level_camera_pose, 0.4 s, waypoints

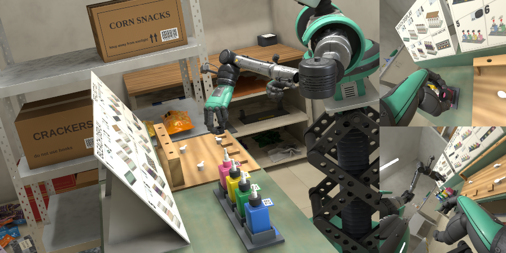R 287 524 1657, 45 1 -89, -89 1 -45, 51, tips 15 14 124, 24 80 126, 6 80 125, -10 40 66, -21 39 60. L 2 509 1330, 0 100 0, 62 0 78, 26, tips 15 -23 124, 23 -63 125, 7 -64 125, -10 -42 56, -22 -41 52. Base. Camera 707, -6 34 94, 99 17 0
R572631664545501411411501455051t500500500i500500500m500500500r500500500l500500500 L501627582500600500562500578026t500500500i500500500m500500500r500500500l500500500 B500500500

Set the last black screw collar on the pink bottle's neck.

Rm499499500 L502630561500600500521500598011t501489498i499506499m500505498l501501501
